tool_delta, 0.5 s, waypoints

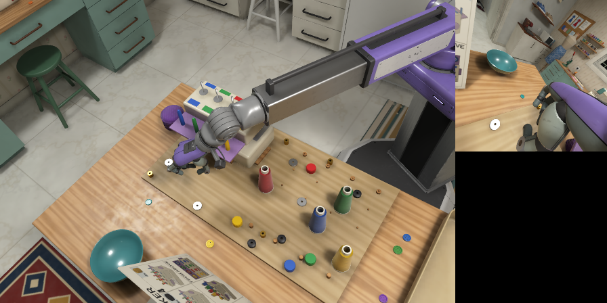R -208 881 553, -5 100 0, -100 -5 -3, 19, tips 17 21 105, 17 74 105, 7 36 87, -9 32 78, -18 32 70. Base. Camera 1037, -9 81 58, 99 11 0

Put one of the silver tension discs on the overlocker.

R533500609499500502501t500500500i500500500m500500500r500500500l500501500 B500500500
